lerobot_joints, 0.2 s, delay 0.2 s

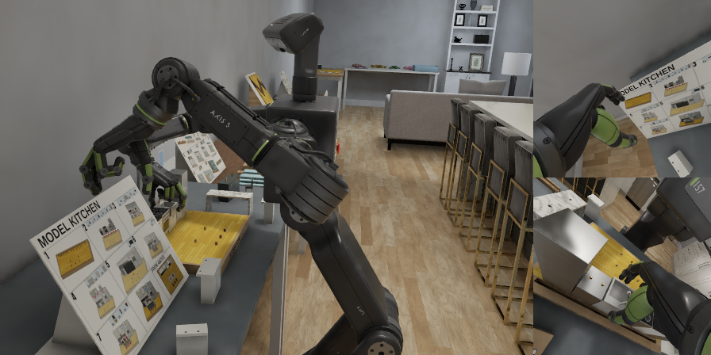R joints 84 17 -94 72 116 -104 -123, 426 -79 74, 0 -1 -100, -100 0 0, 68, tips 15 5 125, 24 88 126, 6 88 125, -10 41 65, -22 39 59. L joints 95 109 -58 116 93 -88 18, 301 499 316, -1 0 -100, -98 -17 1, 73, tips 15 -3 125, 24 -91 126, 7 -91 125, -10 -40 66, -21 -39 60. Torso joints 457. Base. Camera -83 1331 598, 14 -95 -28, -99 -15 4
{"right_j1.pos": 83.7, "right_j2.pos": 16.7, "right_j3.pos": -94.5, "right_j4.pos": 71.6, "right_j5.pos": 116.4, "right_j6.pos": -103.5, "right_j7.pos": -123.2, "right_grip.pos": 70, "right_thumb_x.pos": 14.7, "right_thumb_y.pos": 5.4, "right_thumb_z.pos": 124.6, "right_index_x.pos": 24.0, "right_index_y.pos": 88.1, "right_index_z.pos": 125.6, "right_middle_x.pos": 6.2, "right_middle_y.pos": 87.8, "right_middle_z.pos": 125.2, "right_ring_x.pos": -9.8, "right_ring_y.pos": 41.0, "right_ring_z.pos": 64.9, "right_little_x.pos": -21.6, "right_little_y.pos": 39.4, "right_little_z.pos": 59.0, "left_j1.pos": 95.1, "left_j2.pos": 108.7, "left_j3.pos": -58.5, "left_j4.pos": 116.5, "left_j5.pos": 93.2, "left_j6.pos": -88.4, "left_j7.pos": 18.4, "left_grip.pos": 76, "left_thumb_x.pos": 15.1, "left_thumb_y.pos": -2.7, "left_thumb_z.pos": 124.6, "left_index_x.pos": 23.8, "left_index_y.pos": -91.2, "left_index_z.pos": 125.7, "left_middle_x.pos": 6.7, "left_middle_y.pos": -90.8, "left_middle_z.pos": 125.4, "left_ring_x.pos": -10.1, "left_ring_y.pos": -40.0, "left_ring_z.pos": 66.0, "left_little_x.pos": -21.5, "left_little_y.pos": -38.8, "left_little_z.pos": 59.5, "t1.pos": 457.0, "forward.pos": 0.0, "left.pos": 0.0, "turn_left.pos": 0.0}

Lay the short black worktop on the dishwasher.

{"right_j1.pos": 84.8, "right_j2.pos": 17.1, "right_j3.pos": -93.5, "right_j4.pos": 72.4, "right_j5.pos": 117.2, "right_j6.pos": -104.7, "right_j7.pos": -122.2, "right_grip.pos": 71, "right_thumb_x.pos": 14.8, "right_thumb_y.pos": 5.0, "right_thumb_z.pos": 124.5, "right_index_x.pos": 23.9, "right_index_y.pos": 88.1, "right_index_z.pos": 125.6, "right_middle_x.pos": 6.2, "right_middle_y.pos": 87.7, "right_middle_z.pos": 125.3, "right_ring_x.pos": -9.8, "right_ring_y.pos": 39.9, "right_ring_z.pos": 65.3, "right_little_x.pos": -21.3, "right_little_y.pos": 39.5, "right_little_z.pos": 59.3, "left_j1.pos": 95.1, "left_j2.pos": 108.7, "left_j3.pos": -58.5, "left_j4.pos": 116.5, "left_j5.pos": 93.2, "left_j6.pos": -88.4, "left_j7.pos": 18.4, "left_grip.pos": 67, "left_thumb_x.pos": 15.2, "left_thumb_y.pos": -10.4, "left_thumb_z.pos": 124.6, "left_index_x.pos": 23.7, "left_index_y.pos": -87.0, "left_index_z.pos": 125.7, "left_middle_x.pos": 6.7, "left_middle_y.pos": -85.2, "left_middle_z.pos": 125.4, "left_ring_x.pos": -10.1, "left_ring_y.pos": -40.0, "left_ring_z.pos": 65.0, "left_little_x.pos": -21.5, "left_little_y.pos": -38.8, "left_little_z.pos": 58.5, "t1.pos": 457.0, "forward.pos": -0.1, "left.pos": 0.0, "turn_left.pos": 0.0}
